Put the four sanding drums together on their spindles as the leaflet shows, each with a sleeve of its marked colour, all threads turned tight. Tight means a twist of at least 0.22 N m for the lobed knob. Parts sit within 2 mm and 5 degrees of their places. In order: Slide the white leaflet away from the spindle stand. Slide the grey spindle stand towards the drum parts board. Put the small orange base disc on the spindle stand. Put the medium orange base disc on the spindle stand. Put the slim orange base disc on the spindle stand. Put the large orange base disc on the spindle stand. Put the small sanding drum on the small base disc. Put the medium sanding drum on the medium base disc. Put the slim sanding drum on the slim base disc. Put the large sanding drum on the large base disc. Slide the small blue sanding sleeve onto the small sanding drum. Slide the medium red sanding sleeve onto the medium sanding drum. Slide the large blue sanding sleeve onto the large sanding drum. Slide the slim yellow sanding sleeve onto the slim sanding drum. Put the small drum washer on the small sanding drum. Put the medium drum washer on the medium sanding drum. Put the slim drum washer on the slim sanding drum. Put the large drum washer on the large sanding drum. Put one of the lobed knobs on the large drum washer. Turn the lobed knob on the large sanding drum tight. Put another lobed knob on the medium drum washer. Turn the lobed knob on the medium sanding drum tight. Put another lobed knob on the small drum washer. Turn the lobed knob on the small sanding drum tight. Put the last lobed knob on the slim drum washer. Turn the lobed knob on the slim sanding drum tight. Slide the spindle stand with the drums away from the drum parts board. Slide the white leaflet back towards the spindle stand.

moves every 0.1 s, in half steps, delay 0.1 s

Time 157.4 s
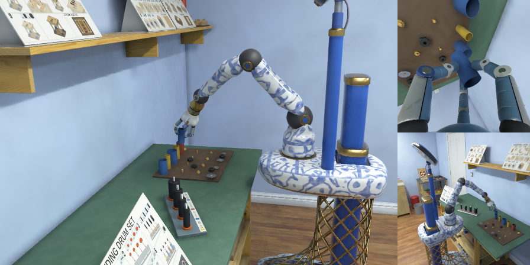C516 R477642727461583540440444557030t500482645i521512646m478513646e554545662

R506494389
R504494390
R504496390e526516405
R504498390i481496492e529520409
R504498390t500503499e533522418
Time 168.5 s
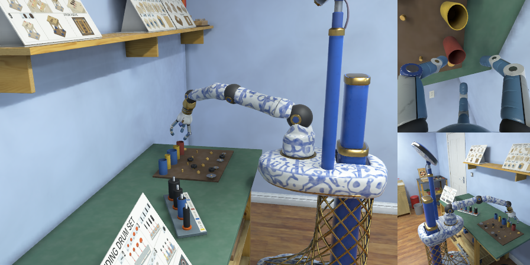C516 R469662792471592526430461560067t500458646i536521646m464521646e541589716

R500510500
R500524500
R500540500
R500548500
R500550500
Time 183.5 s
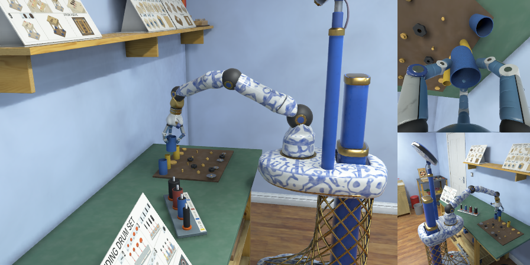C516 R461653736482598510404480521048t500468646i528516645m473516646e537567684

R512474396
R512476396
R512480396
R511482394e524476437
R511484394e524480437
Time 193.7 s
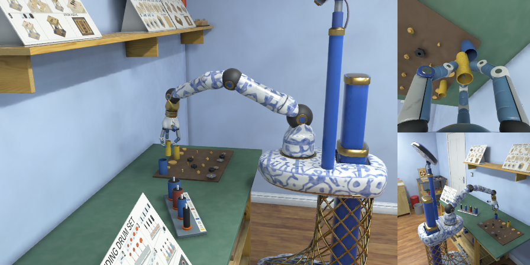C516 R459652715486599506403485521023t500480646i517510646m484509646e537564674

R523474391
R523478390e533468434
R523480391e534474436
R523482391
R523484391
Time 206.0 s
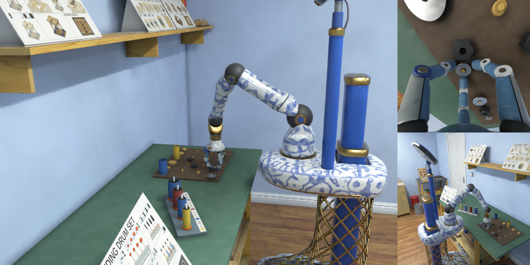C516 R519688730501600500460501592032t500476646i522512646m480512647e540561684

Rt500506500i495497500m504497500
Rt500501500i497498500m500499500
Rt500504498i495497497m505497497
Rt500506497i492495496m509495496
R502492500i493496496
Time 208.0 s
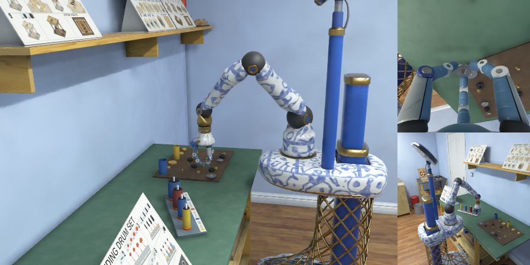C516 R504663679501600501459500591025t500479647i518510646m483510646e556546647

R473476399i493498497m507495497
R472478400
R472480400
R473482397e511518454
R473482397
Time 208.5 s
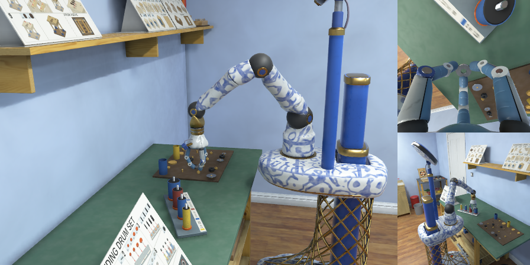C516 R496657652501600501459500591025t500479647i517511646m482510646e561547635

R473484397
R471488398
R471490398
R471494398
R473500397i495497498m508497497
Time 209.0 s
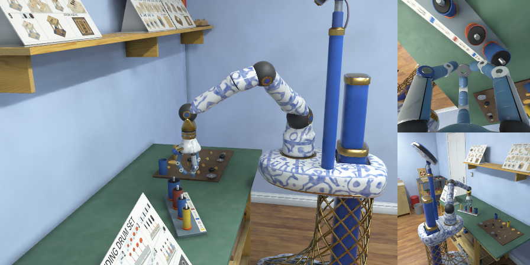C516 R489654625501600501459499591025t500479647i517511646m482509646e561554624

R475508405
R478516419e487550470
R484524442
R490528465m508495497
R494522485
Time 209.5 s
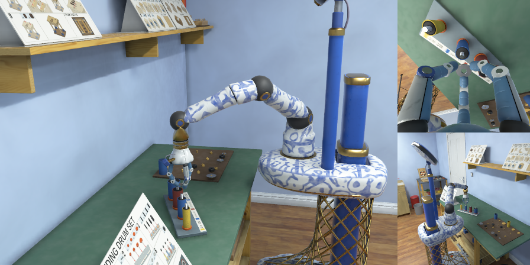C516 R483657602501600501459499591025t500480647i518510646m483510646e558567616

hold
hold
hold
R500510500
R498518499
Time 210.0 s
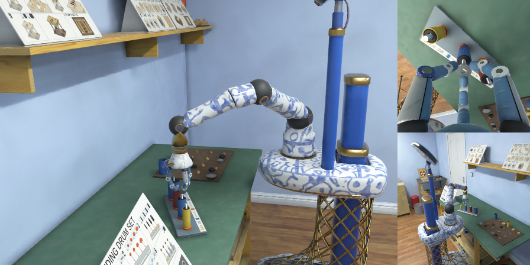C516 R482660600501600501459500591025t500480647i518510646m483510647e557569615

R498520499
R500516500
R500512500
R500512500
R500516500
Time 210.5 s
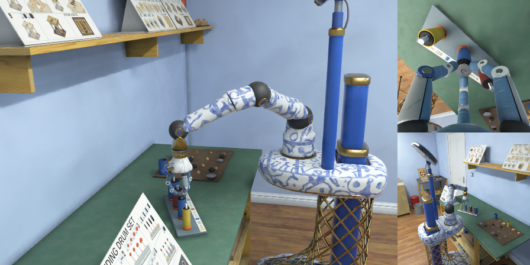C516 R482664599501600501459500591025t500479647i518510646m483510647e556571615

R500516500t500504498i496499499m506497497
R500510500t500501499i499500499m502499499
Rt500499500i501500500m499500500
Rt500498500i501500500m499500500
Rt500498500i501500500m498501500
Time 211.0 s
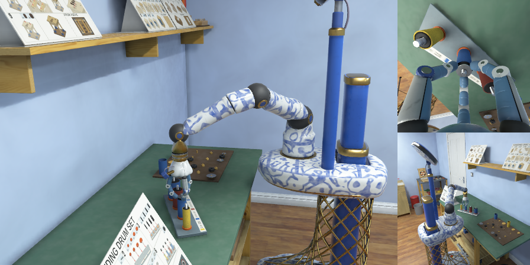C516 R482667599501600501459500591026t500479646i519511646m482511647e555572615

Rt500497500i502501500m498501500
R500500502t500495500i505503500m494503500
Rt500495500
hold
R500492500m499501500
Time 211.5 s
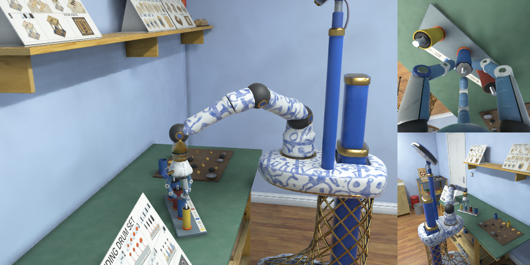C516 R482667599501600501459500591038t500473646i523513647m477513647e555572615

R500480500
R502470508
R505468521
R510472541500498500500
R518480564500496500500
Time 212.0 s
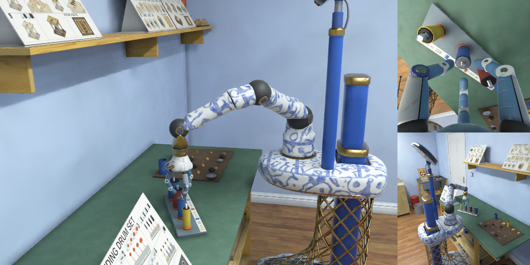C516 R482663601501600501459500591041t500472646i524514647m476514647e556569616

R523486585500492500500t500496500i504502500m496502499
R527488601502488500500e514452532
R528492606502484500500e510456535
R530496606501480498500e506458542
R528498608501476498500t500499500e501462547
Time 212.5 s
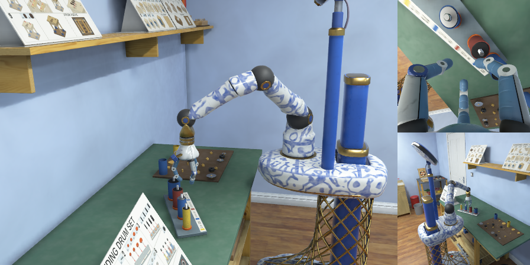C516 R488658624500600500451500587048t500468646i528516647m472516646e560556624

R528500608500474500500e500466549
R528502608500474500500
R528504608502472500500
R528504606502472500500
R530506606501472498500
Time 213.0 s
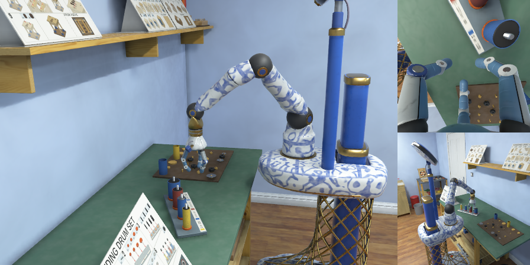C516 R496658653500600500432500573049t500467646i528516647m472516646e560547638

R530506608501474498500
R528508608502474500500
R528508606500472500500
R528510606500472500500e487496555
R528512606500472500500
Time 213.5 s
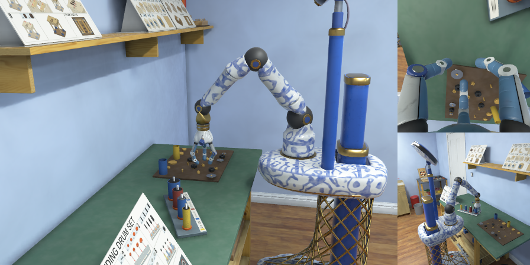C516 R504660681501600500415501553049t500467646i528516647m472516646e558542654

R530514606502472500500
R530512606502472500500
R528514606500472500500
R528516606500474500500
R528518606502474500500
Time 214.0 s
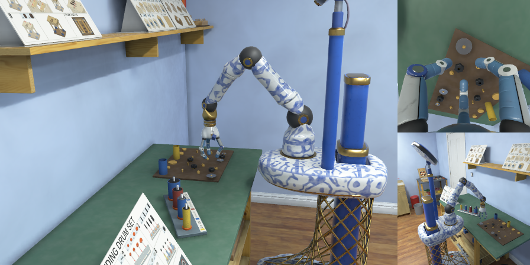C516 R512664709501600499405501530049t500467646i528516647m472516646e555543671

R527520604502474500500
R527522604500474500500
R527526604500478500500e490530570
R529530602502484501500e490534568
R525536593502488501500e493536565
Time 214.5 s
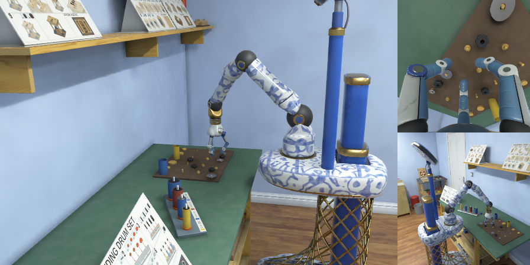C516 R519669735501600498400502509049t500467646i528516647m472516646e552549691

R522538581500492502500e494540561
R517538562500496500500e495536548
R510536535502498500500
R504526516
R501512506
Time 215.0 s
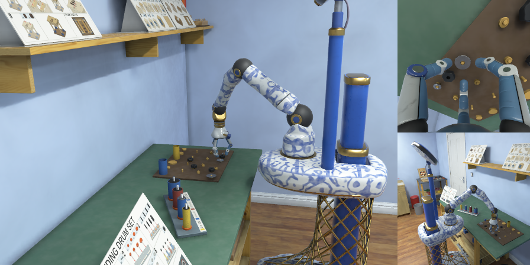C516 R525679756501600498400501500049t500467646i528516647m472516646e550559706

hold
hold
hold
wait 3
R500500498
hold
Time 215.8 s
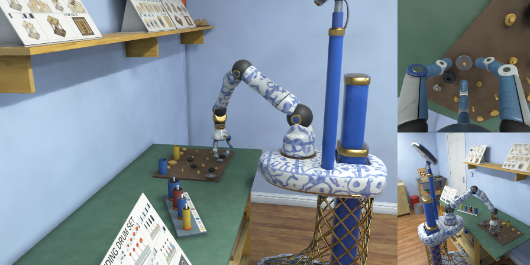C516 R525682757501600499400501500049t500467646i528516647m472516646e550560706

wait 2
R500502500
R500506500
R500510500
R500510500
R500510500
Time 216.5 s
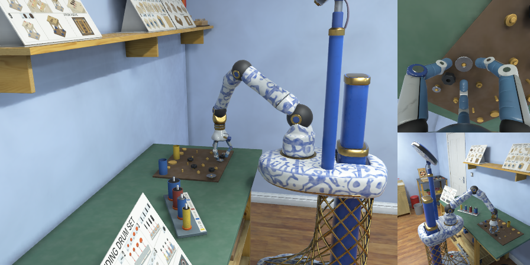C516 R525683756501600499400501500049t500467646i528516647m472516646e550561707

R500512500
R500512500
R500512500
R500510500
R500510502
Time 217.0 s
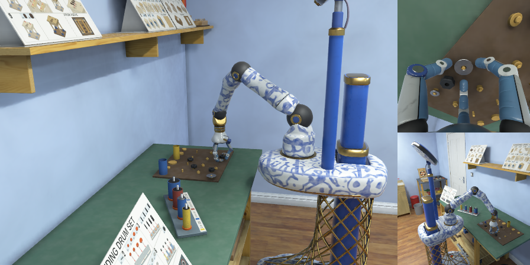C516 R525686756501600499400501500049t500467646i528516647m472516646e549562708

R500510502
R500508500
R500504500
R500504500
R500504500
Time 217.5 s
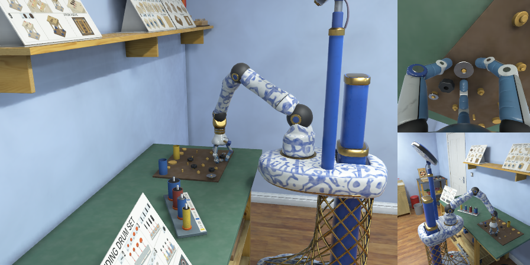C516 R525688757501600499400501500049t500467646i528516647m472516646e548564709

R500500500
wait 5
R500498500t500501500i499500500
Rt500505500i496498500m503498500
R500498500500498502500
Rt500505500i496498500m503498500
Rt500505500i496498500m503498500
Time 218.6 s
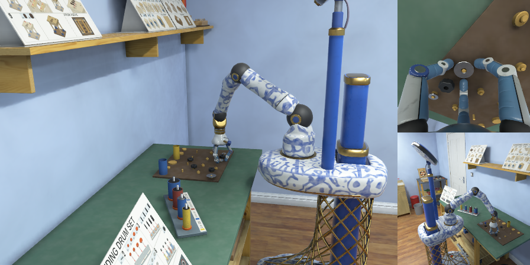C516 R525688757501600499400501499043t500471646i526515646m474515646e549564709

Rt500505500i496498500m503498500
Rt500505500i496498500m503498500
Rt500500501i500499500m503498500
Rt500499500i501500500m503498501
Rt500503499i496497499m502499500
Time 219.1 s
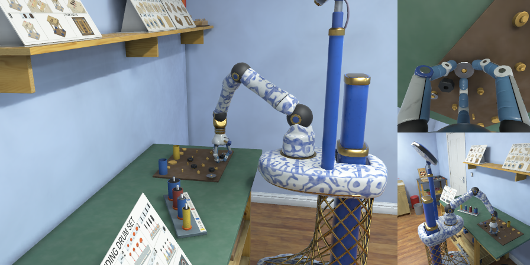C516 R525688757500600499400500499035t500476647i522513647m477513646e549564709

Rt500507497i492496497m504498498
Rt500505498i494496498
Rm504498498
hold
hold
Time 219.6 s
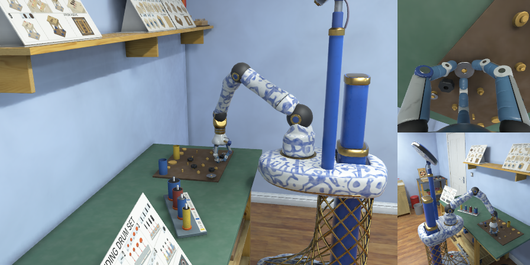C516 R525688757500600499400500499033t500477646i522513647m478512646e549564709

R500486498t500504499i494496498
R499470494
R493462481
R487460462m505498498
R479458437t500505498
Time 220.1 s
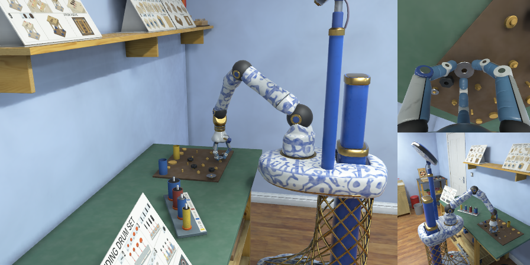C516 R525684756500600499400500499033t500477647i522513647m478512646e550560706

R472458418i493496497
R467460405
R464462402t500505498i492495497m505497498
R465464399500500498500
R465466397e504476425
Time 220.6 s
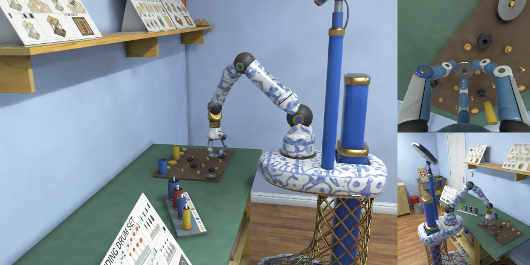C516 R516673734500600500400500499032t500477646i521513647m478512646e551550690

R464468395e507480428
R462470396e511482434
R465472397e510486440
R465474397e511488442
R464476395e512492446
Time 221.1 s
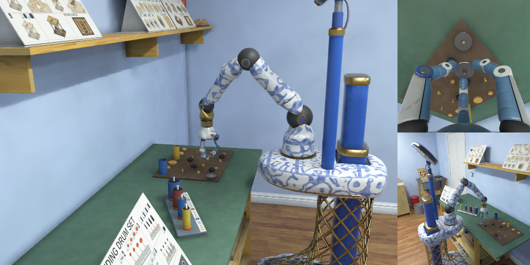C516 R507664706501600500400501499032t500477646i521513647m478512646e554544671

R464476395e510496448
R462476396e508500449
R462478396
R462480396
R464482395
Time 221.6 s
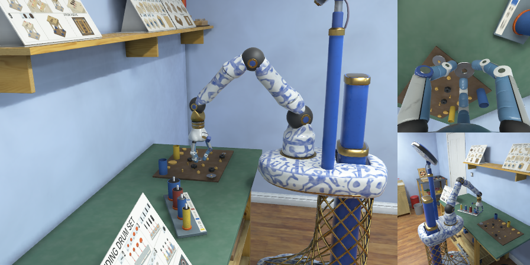C516 R498658681501600501400501499032t500477646i521513647m478512646e556543657

R464484394m506498498
R464486394
R462488394
R462492394e490530451
R462496394
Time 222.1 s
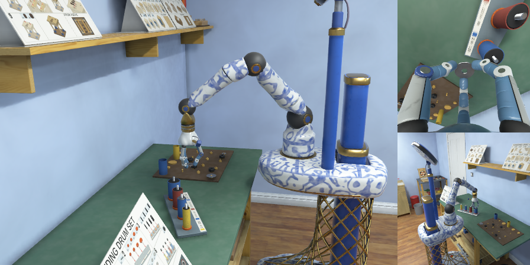C516 R488654653501600501400501499032t500477646i521513647m479512646e555547645

R464502395
R470512409
R473520424
R481526449i491495496
R489528474
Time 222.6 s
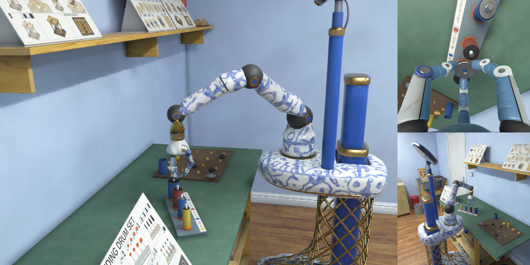C516 R478656625502600501400502499032t500477646i521513647m479512646e550558634

R496518491
hold
hold
hold
hold
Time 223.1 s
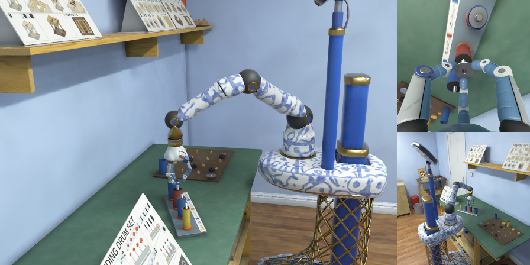C516 R476660621501600501400501499032t500477646i521513646m478512646e549562632

R502508501
R504516501
R502516500
R502514500
R500512500
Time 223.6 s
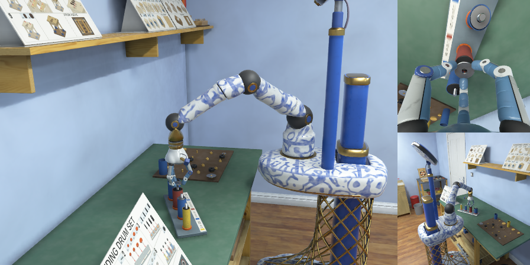C516 R477662621501600501400501499032t500477646i521513646m478512646e548562632

R500510500
R500510500
R502510500
R500512500
R500514500t500504499i494496498m504499499
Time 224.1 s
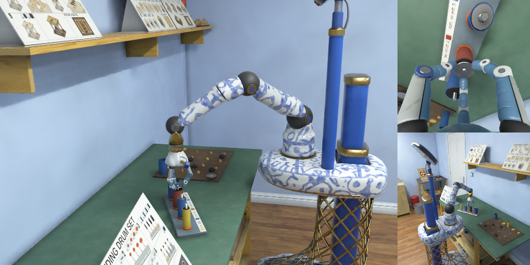C516 R477666621501600501400501499032t500477646i521513646m478512646e548564632

Rt500501500i498499500m502500500
R502502501500498500500t500499500i501500500m499500500
Rt500499500i501501500m499501500
R500500500t500498499i501501499m498501499
Rt500498500i502501500m498501500
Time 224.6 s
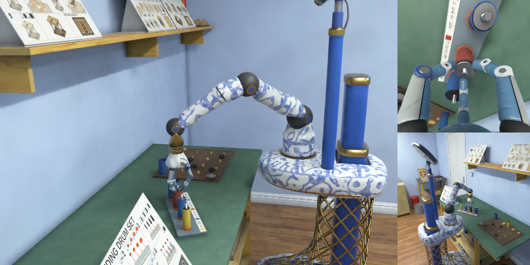C516 R477667621501600500400501498036t500476647i523514647m477513646e547564632

Rt500493500i505502500m495503500
hold
Rt500495500m497502500
R500496500
R500484500
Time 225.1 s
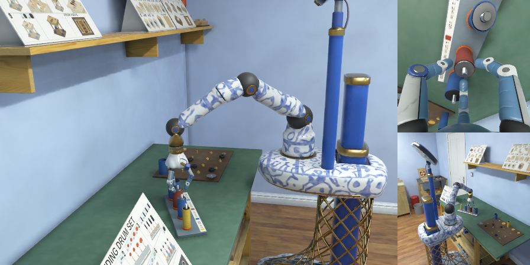C516 R477667621501600501400501498047t500469647i527516647m472516646e547564632

R501472504
R506470515
R510472533
R518478555500502500500e515466519
R525482576t500503500i497498500m502499501e517462527
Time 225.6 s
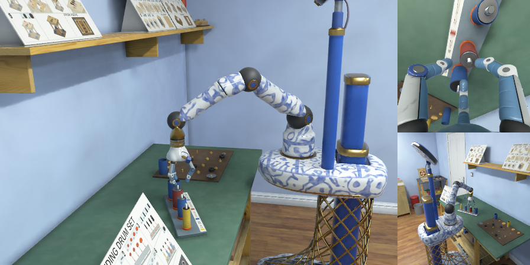C516 R478661624501600500400501498048t500468647i527516647m472516646e549560634

R530486591500502500500t500505500i495497500m503498501e517460537
R533490601500504500500t500505500m504498500e514462542
R534494605500506498500t500504500i497498500m505497500
R534498605500506498500t500506498i491495497m509495497
R534500605501508498500t500501500i499499500m502499500
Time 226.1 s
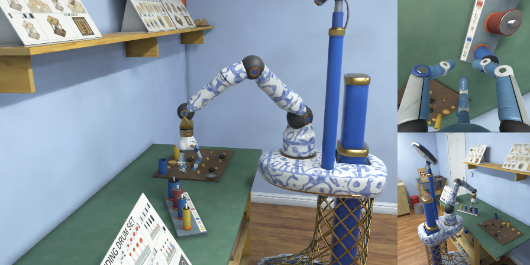C516 R487658651500600499400500502036t500474646i522513647m477513647e553549644

R533500603502508500500
R533502603502508500500
R534502605502508500500
R534504605500508498500
R535506603500510498500e497496540
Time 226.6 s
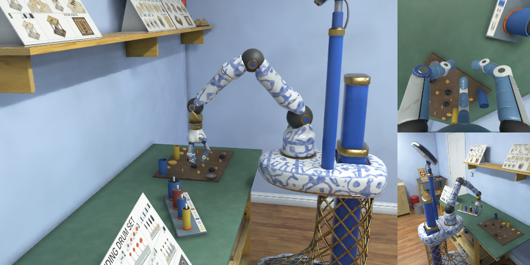C516 R496658679500600500400500509034t500475646i521512647m478513647e555544656

R533506603502510500500
R533508603502508500500
R533508603500508500500
R534510605500508500500
R535510603502508500500
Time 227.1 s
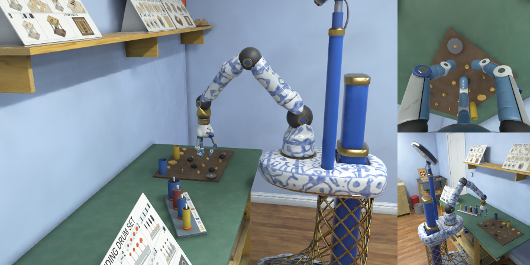C516 R505661706501600499401501517034t500475646i522512647m478513647e554543669

R535510603502508500500
R533512603502508500500
R533512603502508500500e488520552
R533514603500508500500e488524554
R533516603500508500500
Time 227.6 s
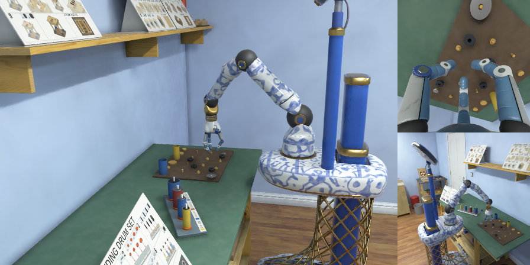C516 R514664734501600499403501524034t500475646i522512647m478513647e552547684

R533518603502508500500
R533520603502508501500
R533522601502508501500
R535524601500508500500
R532528599500506500500
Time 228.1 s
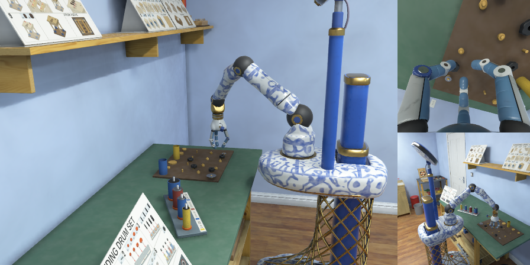C516 R524669761501600499405501531034t500475646i522512647m478513647e551555701

R531532595
R528536582502502501500
R522538565
R512536540e496538528
R505528521
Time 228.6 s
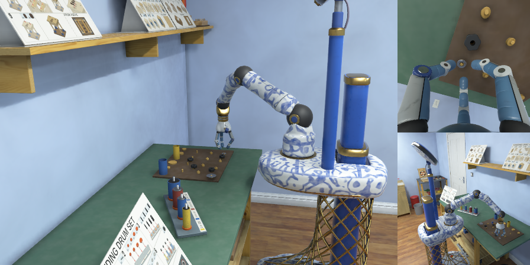C516 R531679782501600498406502534034t500475646i522512647m478513647e553568719

R502516508
hold
hold
hold
hold
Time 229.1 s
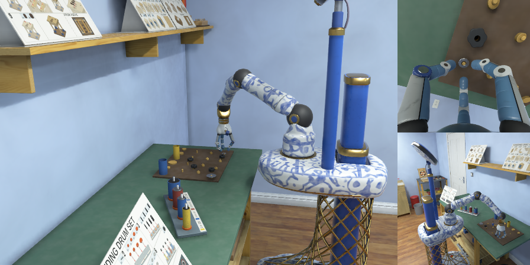C516 R531682784501600499406501534034t500475646i522512647m478513647e552572721

R500504498
R500508498
R500512498
R500512500500502500500
R500512500
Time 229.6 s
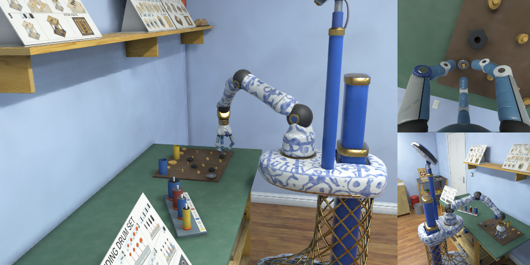C516 R531684784501600499406501534034t500475646i522512647m478513647e552573721

R500510500
R500510500
R500510500
R500512500
R500512500
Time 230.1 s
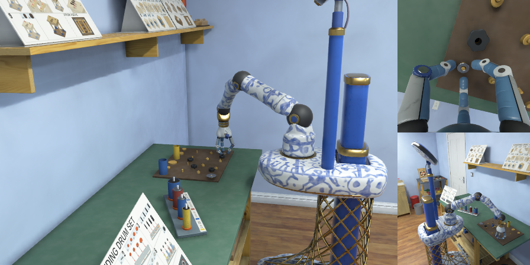C516 R531687784501600499406501535034t500475646i522512647m478513647e551575722

R500508500
R500504500
R500504500
R500504500
R500500500
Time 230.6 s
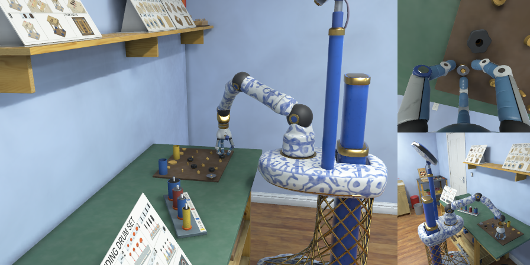C516 R531689784501600499406501535035t500475646i522513647m478513647e551576722

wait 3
Ri501501500
hold
Ri500501500
Rt500505500i496498500m504498500
R500498500
R500498500500498500500t500505500i496497500m504497500
Rt500505500i496497500m504497500
Rt500505500i496497500m504497500
Rt500505500i495498500m505498500
